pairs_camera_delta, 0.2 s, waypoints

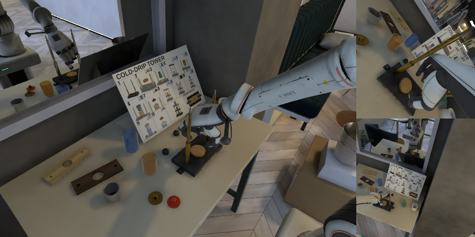R 79 86 859, 6 63 77, -88 -33 34, 36, tips 21 27 164, 22 107 166, 9 62 103, -14 57 91, -31 56 80. Base. Camera 689, 2 -77 -64

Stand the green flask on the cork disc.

position x=+0 y=-26 z=-21 rotation rx=-0.3 ry=+0.1 rz=-0.1 grip=+1 thumb thumb_x=+1 thumb_y=-1 thumb_z=+1 index index_x=+0 index_y=+0 index_z=+0 middle middle_x=+0 middle_y=+0 middle_z=+2 ring ring_x=+0 ring_y=+0 ring_z=+3 little little_x=+0 little_y=+0 little_z=+2 | base forward=+0 left=+0 turn_left=+0.0
